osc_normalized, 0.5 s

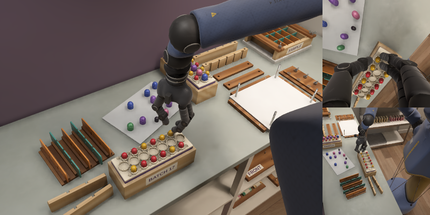R 641 46 139, 0 1 -100, -64 -77 0, 17, tips 0 -20 177, 15 19 178, -15 20 178. Camera -24 235 866, 70 -16 -69, -18 -98 4

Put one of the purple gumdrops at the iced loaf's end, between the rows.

[0.607, 0.309, 0.004, -0.005, 0.004, -0.295, 0.77, 0.000, 0.000, 0.000, 0.000, 0.000, 0.000, 0.000, 0.000, 0.000]
